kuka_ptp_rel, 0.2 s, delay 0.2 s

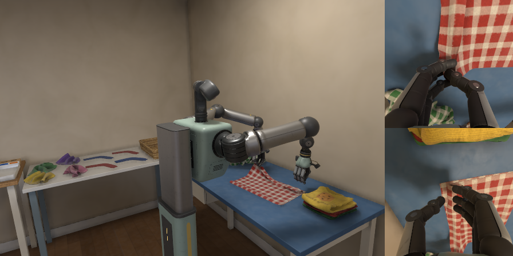R joints 103 25 -116 75 -71 19 -39, 631 -187 927, 0 6 -100, -100 1 0, 14, tips 0 -17 145, 23 15 146, 0 15 146, -23 15 146. L joints 105 20 -119 75 -70 19 142, 627 165 922, 0 0 -100, -100 4 0, 0, tips 0 0 141, 23 6 142, 0 -13 148, -23 3 142. Torso joints 725. Base. Camera -630 -1044 1559, 51 84 -21, 85 -53 -5

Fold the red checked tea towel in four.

R: PTP_REL {A1 -0.08, A2 0.52, A3 0.11, A4 -0.83, A5 0.09, A6 1.03, A7 -0.70}
R: GRIP(25.1)
R: SET_thumb({thumb_x 0.0, thumb_y -2.9, thumb_z 0.1})
R: SET_index({index_x 0.0, index_y 2.6, index_z 0.1})
R: SET_middle({middle_x 0.0, middle_y 1.9, middle_z 0.0})
R: SET_ring({ring_x 0.0, ring_y 3.7, ring_z 0.1})
